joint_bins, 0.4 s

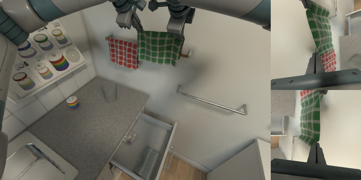R joints 110 19 -84 96 62 -103 -1, 736 -85 1489, 69 -24 -68, 65 -22 73, 3. L joints 109 33 -85 94 72 -69 -42, 789 108 1494, 71 -24 -66, -63 21 -75, 3. Torso joints 941. Base. Head 10 42. Camera 140 15 1672, 73 13 -67, 17 -99 0

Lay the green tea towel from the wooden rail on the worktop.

145 130 109 163 128 132 156 1 130 145 128 172 104 120 167 0 127 128 128 128 128 128
